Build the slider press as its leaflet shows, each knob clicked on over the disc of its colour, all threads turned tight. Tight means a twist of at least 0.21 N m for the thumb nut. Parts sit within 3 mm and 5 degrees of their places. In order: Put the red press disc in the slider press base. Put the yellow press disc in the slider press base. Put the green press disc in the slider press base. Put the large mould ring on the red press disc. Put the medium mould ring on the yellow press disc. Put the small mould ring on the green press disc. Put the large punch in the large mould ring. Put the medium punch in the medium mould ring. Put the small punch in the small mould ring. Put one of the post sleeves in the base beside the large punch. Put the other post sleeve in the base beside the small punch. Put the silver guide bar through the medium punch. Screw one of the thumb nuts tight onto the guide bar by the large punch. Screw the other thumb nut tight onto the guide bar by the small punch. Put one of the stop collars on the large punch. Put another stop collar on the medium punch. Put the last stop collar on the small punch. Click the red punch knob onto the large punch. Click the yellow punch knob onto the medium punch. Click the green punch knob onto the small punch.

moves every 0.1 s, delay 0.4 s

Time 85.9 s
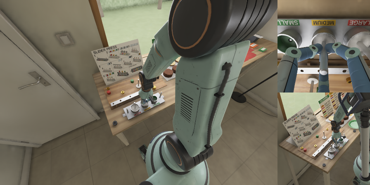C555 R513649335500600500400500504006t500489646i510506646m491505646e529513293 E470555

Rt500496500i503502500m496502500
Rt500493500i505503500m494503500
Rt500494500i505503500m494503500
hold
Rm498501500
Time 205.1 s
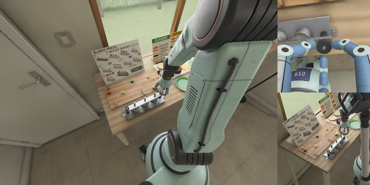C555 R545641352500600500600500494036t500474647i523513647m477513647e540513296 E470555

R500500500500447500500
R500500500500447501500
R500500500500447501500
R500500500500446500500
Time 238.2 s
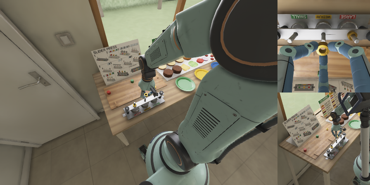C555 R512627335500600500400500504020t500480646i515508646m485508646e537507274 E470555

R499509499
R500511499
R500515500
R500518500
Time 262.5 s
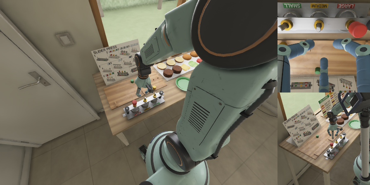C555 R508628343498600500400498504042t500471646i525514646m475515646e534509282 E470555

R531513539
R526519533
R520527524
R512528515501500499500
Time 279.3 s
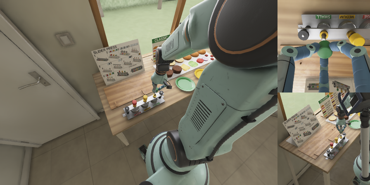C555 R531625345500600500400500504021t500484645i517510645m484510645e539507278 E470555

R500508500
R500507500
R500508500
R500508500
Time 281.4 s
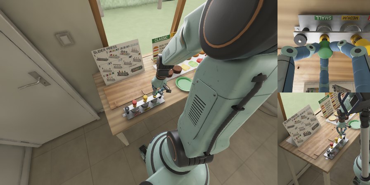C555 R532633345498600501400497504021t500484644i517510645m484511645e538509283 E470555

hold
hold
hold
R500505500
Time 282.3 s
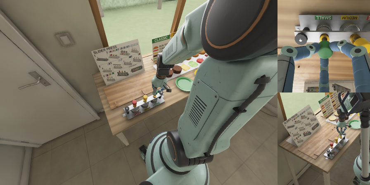C555 R532632345498600501400498504021t500484644i517510645m484511645e538509283 E470555

hold
R500501500
hold
hold
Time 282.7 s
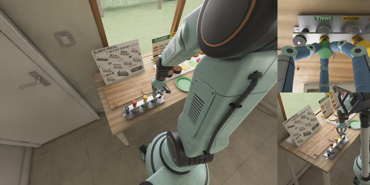C555 R532635345498600501400497504021t500484644i517510645m484511645e538509285 E470555

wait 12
Rt500521488i473484482m526484482
Rt500502499i497498499m503498499
Rt500498500i501501500m499501500
Rt500497500i503502500m498502500
Rt500490500i507504500m493504500
Rt500474501i520511501m479511501
Rt500476501m479510501
Rt500485501m486507501
Ri505502500m495502500
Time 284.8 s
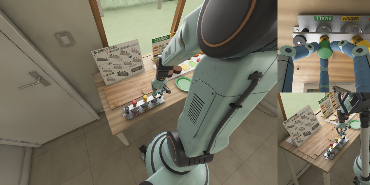C555 R532635345497600501400497504026t500481645i520512645m481512645e538509285 E470555

hold
hold
hold
hold
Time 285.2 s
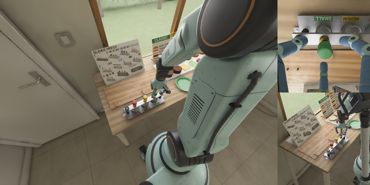C555 R532635345498600501400498504071t500456646i537522647m462522647e538509285 E470555

hold
R500497500
R500489500
R500481500
R500474500
R502469501
R505465503
R508463505499500499500
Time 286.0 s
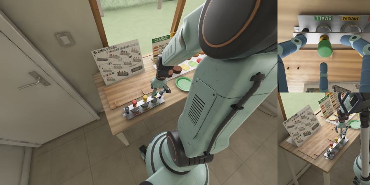C555 R532633345498600501400497504073t500455647i539522647m461522647e538509283 E470555

R512462507499500498500
R513465507
R510474505500500499500
R506485504
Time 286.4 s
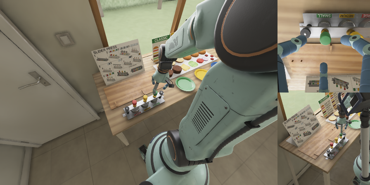C555 R533619345497600501400497504073t500455647i539522647m461522647e539507274 E470555

hold
hold
R500500500
hold
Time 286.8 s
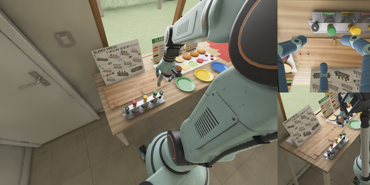C555 R538605348499600501400499504073t500455647i539522647m461522647e540506269 E470555

hold
hold
hold
hold
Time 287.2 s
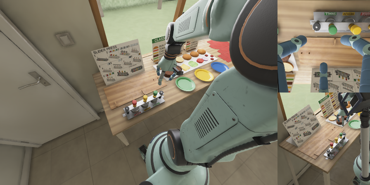C555 R538603348500600500400500504073t500455647i539522647m461522647e540506269 E470555

hold
hold
hold
hold
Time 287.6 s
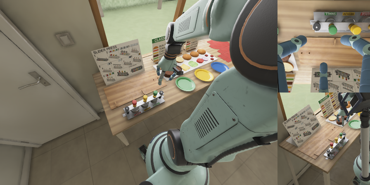C555 R538603348500600501400500504073t500455647i539522647m461522647e540506269 E470555

hold
hold
hold
hold
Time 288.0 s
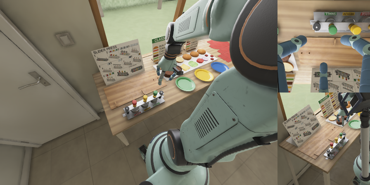C555 R538603348500600501400500504073t500455647i539522647m461522647e540506269 E470555

done
